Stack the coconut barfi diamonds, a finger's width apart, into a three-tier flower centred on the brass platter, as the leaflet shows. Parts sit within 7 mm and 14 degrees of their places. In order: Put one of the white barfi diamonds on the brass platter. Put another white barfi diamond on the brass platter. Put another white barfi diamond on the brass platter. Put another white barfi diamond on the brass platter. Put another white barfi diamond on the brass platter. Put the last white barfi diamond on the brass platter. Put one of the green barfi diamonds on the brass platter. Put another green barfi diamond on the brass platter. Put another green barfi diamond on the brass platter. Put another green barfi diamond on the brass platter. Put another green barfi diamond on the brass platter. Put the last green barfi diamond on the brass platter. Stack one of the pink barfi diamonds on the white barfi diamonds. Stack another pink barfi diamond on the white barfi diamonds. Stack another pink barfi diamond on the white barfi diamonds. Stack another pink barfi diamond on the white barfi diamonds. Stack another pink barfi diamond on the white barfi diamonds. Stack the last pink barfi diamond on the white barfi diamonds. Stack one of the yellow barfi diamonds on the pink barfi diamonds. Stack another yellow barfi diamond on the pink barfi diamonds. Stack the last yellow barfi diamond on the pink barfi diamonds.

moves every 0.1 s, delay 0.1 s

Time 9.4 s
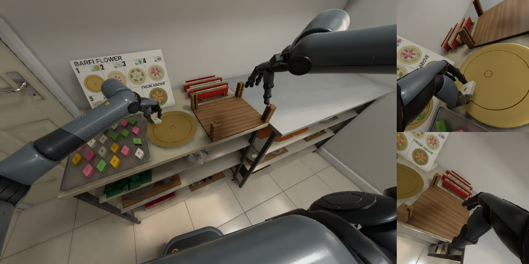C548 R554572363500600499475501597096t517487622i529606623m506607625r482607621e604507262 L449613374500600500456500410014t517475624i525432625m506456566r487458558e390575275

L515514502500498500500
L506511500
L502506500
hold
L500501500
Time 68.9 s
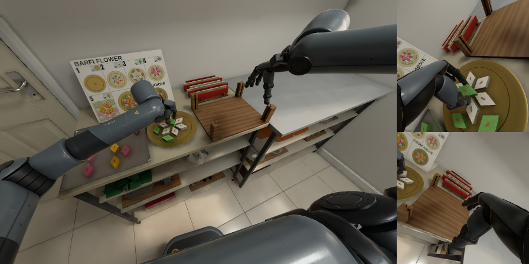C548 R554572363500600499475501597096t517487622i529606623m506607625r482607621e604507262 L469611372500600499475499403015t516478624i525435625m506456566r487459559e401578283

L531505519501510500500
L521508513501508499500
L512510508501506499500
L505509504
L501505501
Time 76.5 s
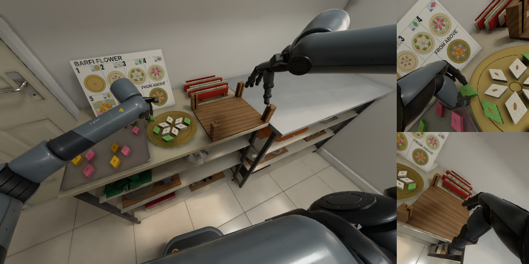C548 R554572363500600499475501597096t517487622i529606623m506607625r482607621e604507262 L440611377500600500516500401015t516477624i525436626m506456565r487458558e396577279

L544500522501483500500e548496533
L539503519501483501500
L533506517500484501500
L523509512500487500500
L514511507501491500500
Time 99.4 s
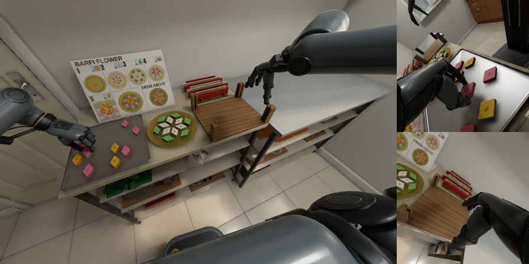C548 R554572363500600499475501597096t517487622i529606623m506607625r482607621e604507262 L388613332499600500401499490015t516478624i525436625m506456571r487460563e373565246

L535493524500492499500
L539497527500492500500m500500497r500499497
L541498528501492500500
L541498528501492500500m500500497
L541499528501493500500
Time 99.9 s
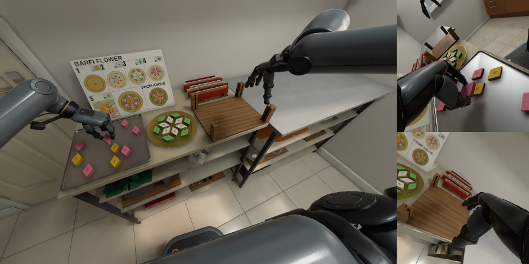C548 R554572363500600499475501597096t517487622i529606623m506607625r482607621e604507262 L407609345500600500403500476016t516478624i525436625m506456567r487459559e376567254

L541499528501493500500e513504526
L540499528500492500500e514501525
L540499528500492500500e516501526
L541499528501492500500
L540499528501492500500
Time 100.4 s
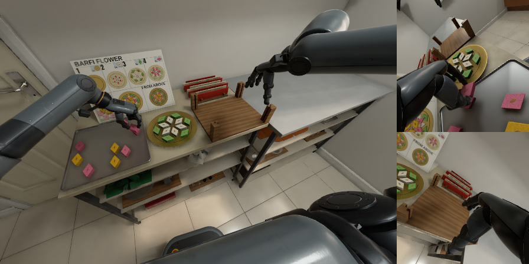C548 R554572363500600499475501597096t517487622i529606623m506607625r482607621e604507262 L430609360500600499407499462016t516478624i525436625m506456565r487459558e384569269

L540499528501492500500
L539499528501492500500
L536502526501492500500
L531507522501492500500
L521511515501494500500
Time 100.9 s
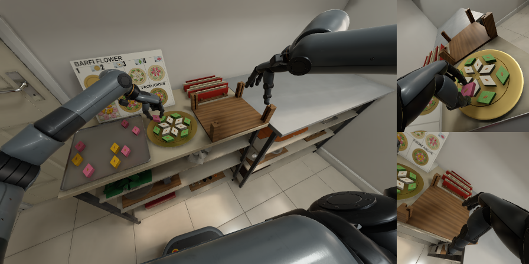C548 R554572363500600499475501597096t517487622i529606623m506607625r482607621e604507262 L452608375500600499414500449016t516478624i525436625m506456565r487459558e397570283

L512514508501496500500
L505511503
L501507501501499500500
L499503500
hold
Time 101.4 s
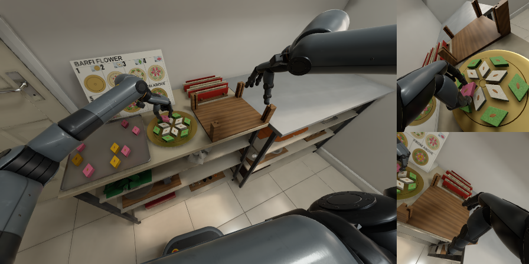C548 R554572363500600499475501597096t517487622i529606623m506607625r482607621e604507262 L458614380500600500418500443016t516478624i525436625m506456565r487459558e402572286

hold
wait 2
L500500500
L500502501500499500500
L501504502500498500500
L500505501
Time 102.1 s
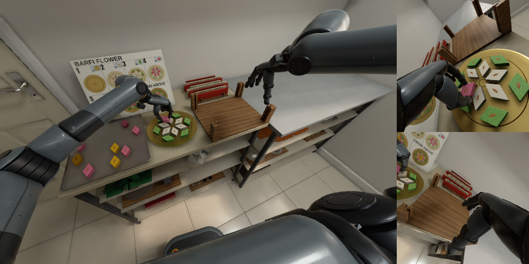C548 R554572363500600499475501597096t517487622i529606623m506607625r482607621e604507262 L458615380500600500419500442016t516478624i525436625m506456565r487459558e402573286

L500505500
L500506500e499498500
L500505500e499498500
L500502500
hold
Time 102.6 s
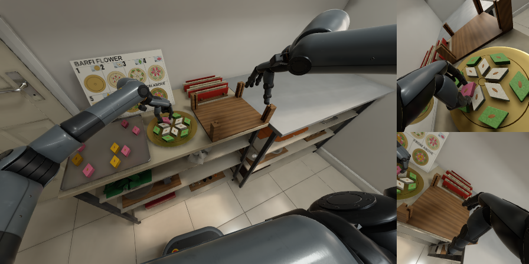C548 R554572363500600499475501597096t517487622i529606623m506607625r482607621e604507262 L458617381500600500419500441016t516478624i525436625m506456565r487459558e402573286

hold
Lt502495499i500505498
L500501500500499500500t500499500i500501500
Lt500501500i500499500
L500500500500500500500t500501500i500499500
L500498500t500502500i500498500
L500495500t500503500i500497500
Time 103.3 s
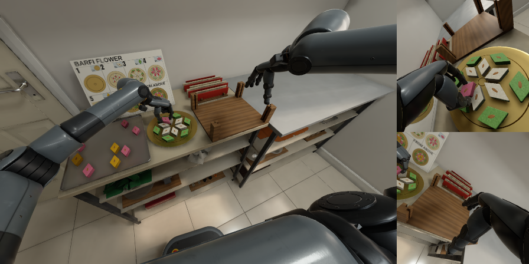C548 R554572363500600499475501597096t517487622i529606623m506607625r482607621e604507262 L458617380500600500419500441018t516480624i525434625m506456565r487459558e402573286

L499488499t500506500i501491500m500500502r500501502
L495483498500498500500t500510500i501487500m500500506r500501505
L480483492500492500500t501507500m500500506r500501506
L465487486500486500500t501502500m500500506r500500505
L456494482500483500500m500500504r500500503
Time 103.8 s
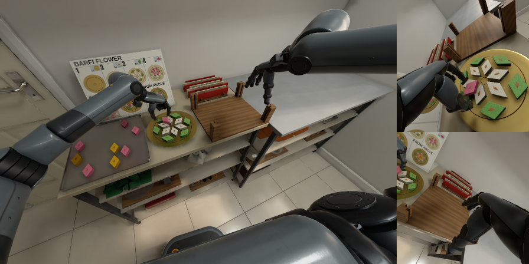C548 R554572363500600499475501597096t517487622i529606623m506607625r482607621e604507262 L452610378500600500425500434034t517489624i526421625m506456571r487460564e398570283

L453499481500482500500t500498500m500500503r500500502
L454504481499482500500m500500502
L456507482499483500500
L463512485500486500500e483498473
L472514489500490500500
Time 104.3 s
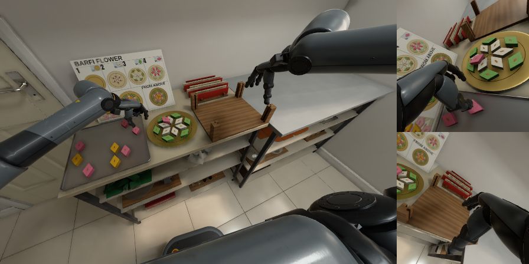C548 R554572363500600499475501597096t517487622i529606623m506607625r482607621e604507262 L427611368500600500451500413032t517487624i527420625m506456575r487460566e382570266

L485512494500495500500
L495508498
L500504500
hold
hold
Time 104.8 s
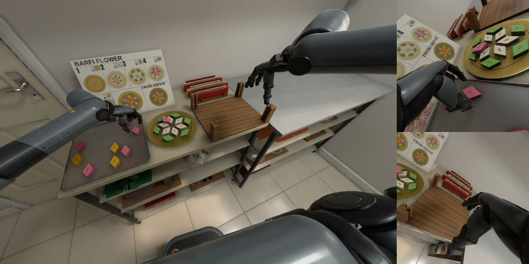C548 R554572363500600499475501597096t517487622i529606623m506607625r482607621e604507262 L422616366500600500457500410032t517487624i527420625m506456575r487460566e379571260

hold
L501503499t500495500i500505500
L502506499
L501509499500499500500i500505500
L500510499t500496500i500506500
L500508499t500496500i500507500
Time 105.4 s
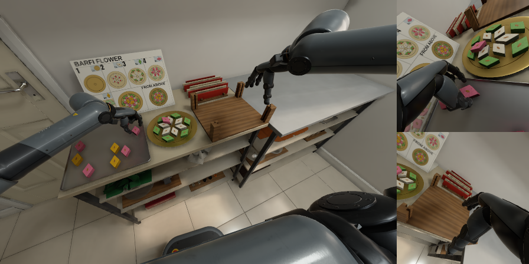C548 R554572363500600499475501597096t517487622i529606623m506607625r482607621e604507262 L422619366500600500458500409025t517482624i526425625m506456575r487460566e379572260

L500505500t500496500i500507500
Lt500496500i500507500
Lt500496500i500507500
Lt500499500i500502500
L500499500t500496499i499505498m500500499
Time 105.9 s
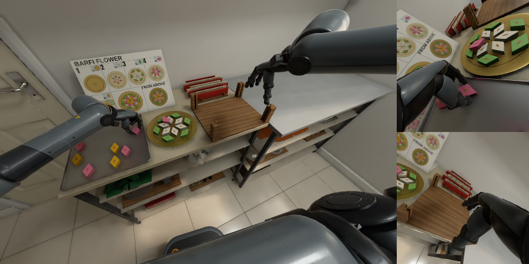C548 R554572363500600499475501597096t517487622i529606623m506607625r482607621e604507262 L422621366500600500458500409016t517478624i525434626m506456575r487460566e380573259

L500492500t500493498i499508497m500500497r500500497
L501484500500501500500t501493499
L505479500500503500500t501492499m500500497r500500497
L512478499499506500500t502492499m500500497r500500497
L523481498499509500500m500500497r500500497
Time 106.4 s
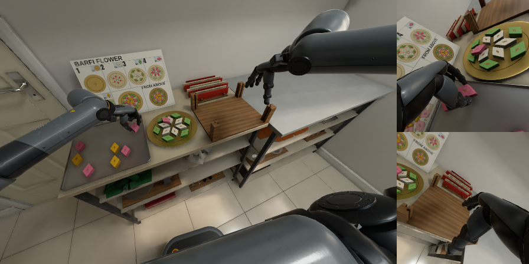C548 R554572363500600499475501597096t517487622i529606623m506607625r482607621e604507262 L424614366500600500455500411015t516478624i525436625m506456571r487460563e379571260

L534486498500512500500m500500497r500500497
L542492497500514500500
L548495496500514500500m500500497r500499498
L550497496500513500500e513500520
L549498497500513500500
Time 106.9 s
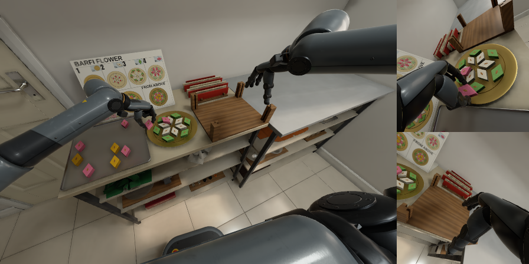C548 R554572363500600499475501597096t517487622i529606623m506607625r482607621e604507262 L445608364500600500435500424015t516478624i525435625m506456567r487459559e384571267

L543500497500513500500
L537504497500513499500
L526507498500511499500
L516510498500507500500
L507508499500503500500
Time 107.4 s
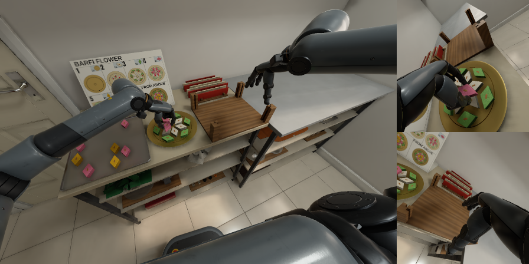C548 R554572363500600499475501597096t517487622i529606623m506607625r482607621e604507262 L465610362500600500419500441015t516478624i525435625m506456566r487459559e391572277

L501505499
hold
L500500500
hold
hold
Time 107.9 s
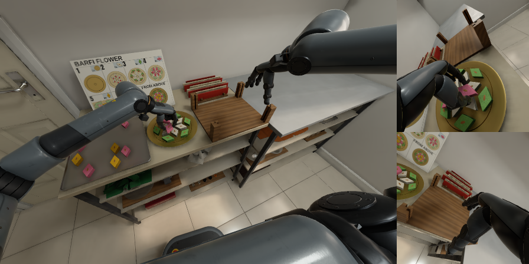C548 R554572363500600499475501597096t517487622i529606623m506607625r482607621e604507262 L466612362500600500418500442015t516478624i525435625m506456566r487459559e392573278

hold
L499502499500499500500
L499504499500497500500
L500505499
L500505500
L500506500
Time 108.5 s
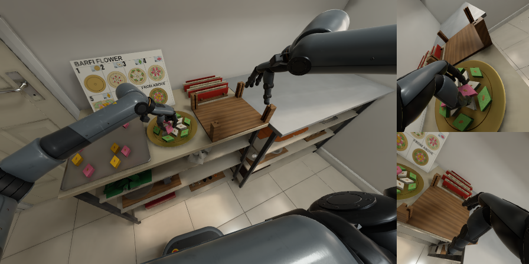C548 R554572363500600499475501597096t517487622i529606623m506607625r482607621e604507262 L466614362500600500420500440015t516478624i525435625m506456566r487459559e392574277

L500506500
L500505500
L500505500
L500504499
hold
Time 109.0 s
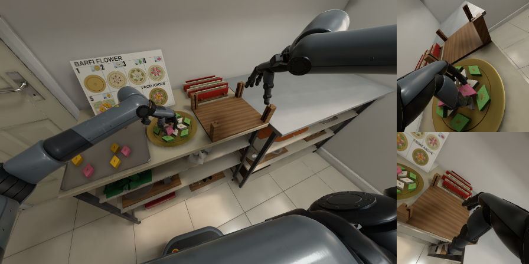C548 R554572363500600499475501597096t517487622i529606623m506607625r482607621e604507262 L466617362500600500420500440015t516478624i525435625m506456566r487459559e392575277

hold
L500500500t502494499i500506499r500499499
Lt501497500i500503500
Lt500501500i500500499r500501500
L500499500t500501500i500499500r500501501
L500497500t500502500i500498500
L500494500t500502500i500498500
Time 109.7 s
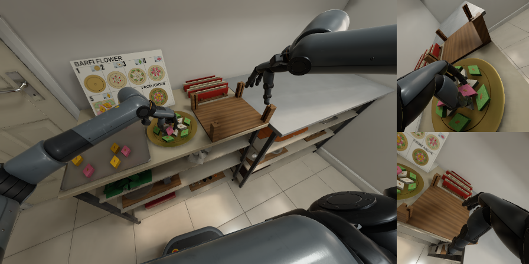C548 R554572363500600499475501597096t517487622i529606623m506607625r482607621e604507262 L466617362500600500420500440017t516479624i525434625m506456566r487459558e392575277

L500489499t500504500i500495500
L496484497t500509500i501488500m500500504r500501504
L483483489500503500500t500507500i501489500m500500506r500501506
L468485480500507500500t501504500m500500506r500500506
L459492473500509500500m500500505r500500504
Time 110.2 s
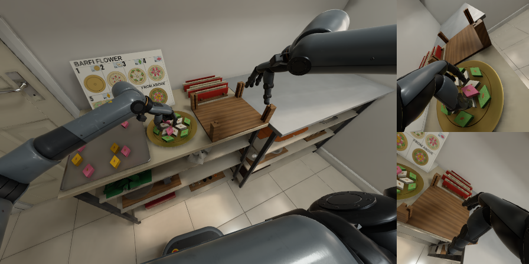C548 R554572363500600499475501597096t517487622i529606623m506607625r482607621e604507262 L463611359500600500419500442030t516487624i526423625m506456569r487460562e389573275

L456498470499510500500e475490466
L456500470499510500500m500500502
L456501471499511500500t500499500
L457502471499511500500
L456501471499510500500
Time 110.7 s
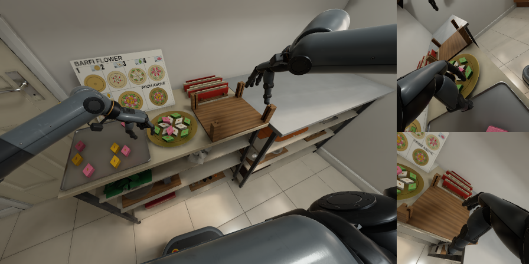C548 R554571363500600499475501597096t517487622i529606623m506607625r482607621e604507262 L439609344500600501410500457032t517487624i526421625m506456574r487460566e377568257

L455501470499510500500
L455501470499510500500
L455502470499510500500
L455502471499511500500e495484475
L456502471499511500500
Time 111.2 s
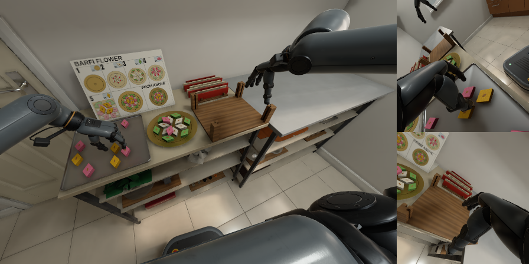C548 R554571363500600499475501597096t517487622i529606623m506607625r482607621e604507262 L415609328500600501403500475032t517487624i526421625m506456575r487460566e371562239

L457504471499510500500
L463510476499508500500
L471514481499505500500
L483513489
L493508496499501501500
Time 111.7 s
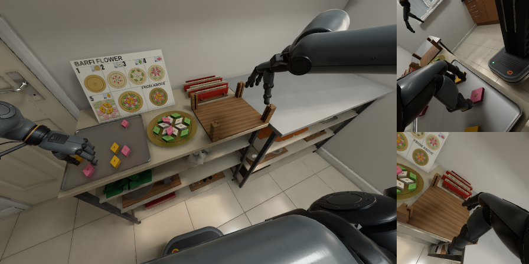C548 R554572363500600499475501597096t517487622i529606623m506607625r482607621e604507262 L394613315500600501400500491032t517487624i526421625m506456575r487460566e370556229

L499504499
hold
hold
hold
L501504499t500495500i500505500
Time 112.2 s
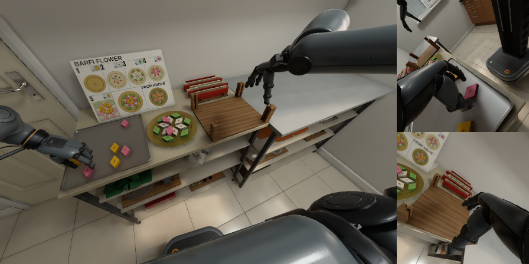C548 R554572363500600499475501597096t517487622i529606623m506607625r482607621e604507262 L392616314499600500400499492032t517487624i526421625m506456575r487460566e370556228

L501508499
L501510499i500505500
L501510500t500496500i500505500
L500508500t500496500i500505500
L500505500t499496500i499505500
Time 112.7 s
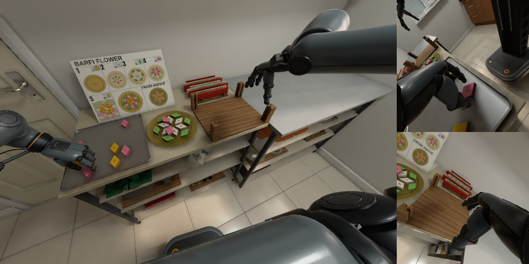C548 R554572363500600499475501597096t517487622i529606623m506607625r482607621e604507262 L393620313500600500400500492024t517482624i526427625m506456575r487460566e370558228

L500502500500501500500t499496500i499506500
Lt500496500i500506500
Lt500495500i499506500
L500499500t501498499i500503499
L500492500t501494499i500506498m500500498r500500498
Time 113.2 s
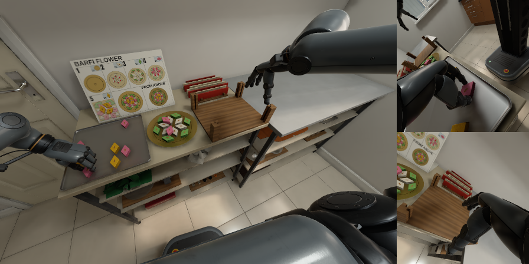C548 R554572363500600499475501597096t517487622i529606623m506607625r482607621e604507262 L393621313500600500400500493016t517478624i525433625m506456575r487460566e370559229

L501484501500499500500t501493499i500507498m500500497r500500497
L504479503500496500500t501492498m500500497
L509479507500492500500m500500497r500500497
L518482513500487500500t501493499m500500497r500500497e500489501
L526487519500483500500i499508498m500500497
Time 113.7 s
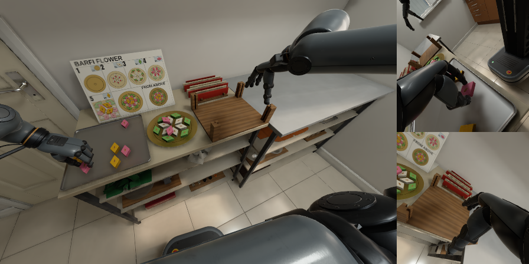C548 R554572363500600499475501597096t517487622i529606623m506607625r482607621e604507262 L394614314499600500401499488015t516476623i525434625m506456572r487460563e370555228

L531493525501481500500m500500497r500500497
L536497528501481499500
L538499529501481499500m500500497r500499498
L538499529501481500500
L538499529501482500500
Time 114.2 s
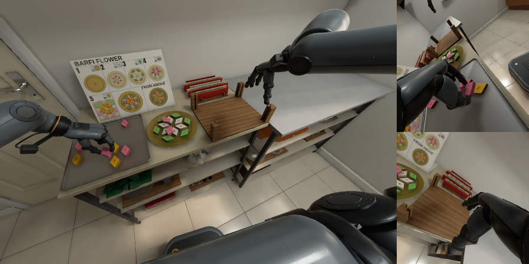C548 R554572363500600499475501597096t517487622i529606623m506607625r482607621e604507262 L412609328500600499412500453015t516477624i525434625m506456567r487460559e370557233

L539499529501482500500
L539500529501481500500
L538500529501481500500
L538499530501481500500
L539499530501481500500
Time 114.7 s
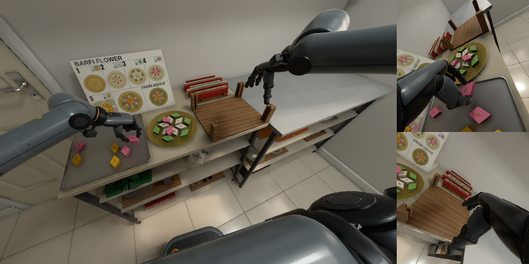C548 R554572363500600499475501597096t517487622i529606623m506607625r482607621e604507262 L433608344500600499433499426015t516477624i525434625m506456565r487459558e374565248

L539499529501481501500
L538499529501481501500
L538500529501481500500
L538500529501481500500e531508539
L538499529501481501500e535504539
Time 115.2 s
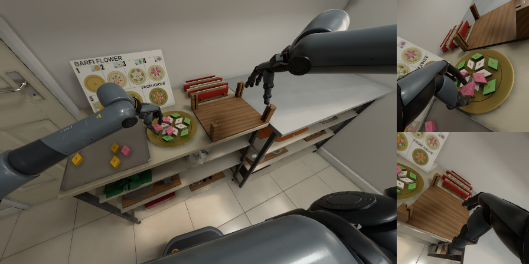C548 R554572363500600499475501597096t517487622i529606623m506607625r482607621e604507262 L454608360501600499464499407015t516477624i525434625m506456565r487459558e386573270

L538499529501481501500e539504537
L534503526501481501500e539504532
L529506522501482501500e537503526
L520509515501485501500
L512510509501489500500
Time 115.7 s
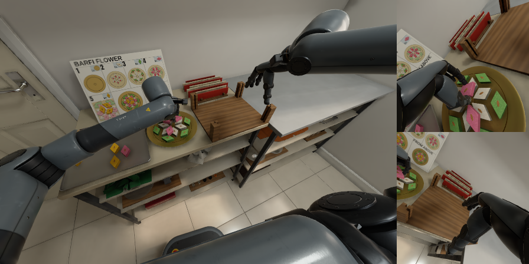C548 R554572363500600499475501597096t517487622i529606623m506607625r482607621e604507262 L473609374500600499498499400015t516477624i525434625m506456565r487459558e406574288

L505509504501494500500
L501505501
hold
hold
hold
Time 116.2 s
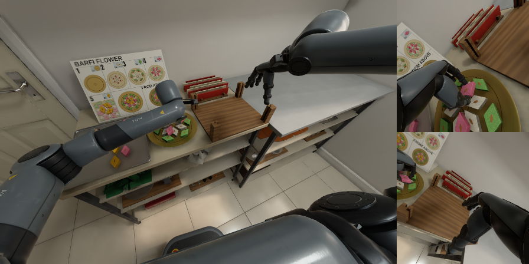C548 R554572363500600499475501597096t517487622i529606623m506607625r482607621e604507262 L477612377500600500509500400015t516477624i525434625m506456565r487459558e411576291

L500502500
L499504501
L499505501500499500500
L500505500
L500505500
L499505500
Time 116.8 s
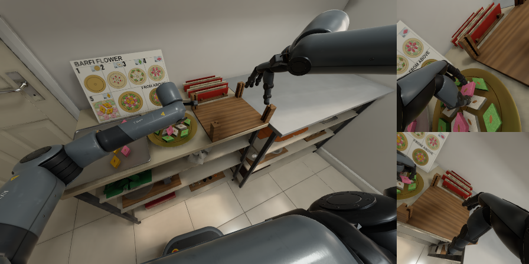C548 R554572363500600499475501597096t517487622i529606623m506607625r482607621e604507262 L477614377500600500510500400015t516477624i525434625m506456565r487459558e412577290

L499506500
L500506500
L500505500
L500503500
hold
